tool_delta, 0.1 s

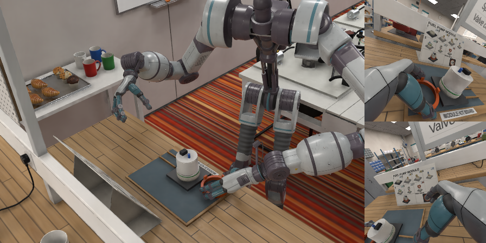R -268 969 1499, 46 65 -61, -80 0 -60, 103, tips 21 -4 153, 30 120 154, 6 119 154. L 49 1130 1210, -55 61 57, 72 0 70, 102, tips 22 0 155, 30 -124 156, 5 -122 155. Camera 1175, -4 57 82, 100 7 0

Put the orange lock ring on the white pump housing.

R500500500500500500501t500500499i500500500m500500500 L513501491502500498485t501467501i499526504m500514500
